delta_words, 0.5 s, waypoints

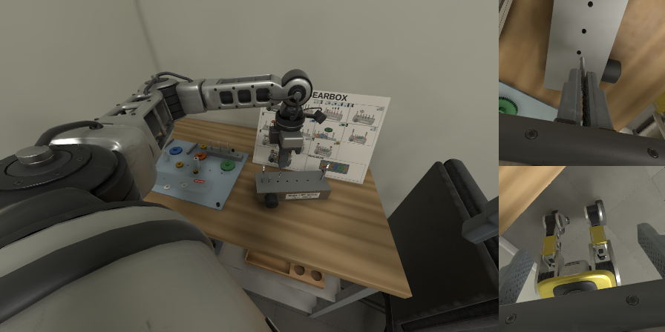R 254 145 30, 0 100 0, 71 0 -71, 110. L 96 327 368, 0 100 0, 5 0 -100, 4. Base. Head 45 43. Camera 469, 0 68 73, 100 0 0

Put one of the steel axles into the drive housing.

L left 2 down 16 away 4 close 4 B500500500 E499500
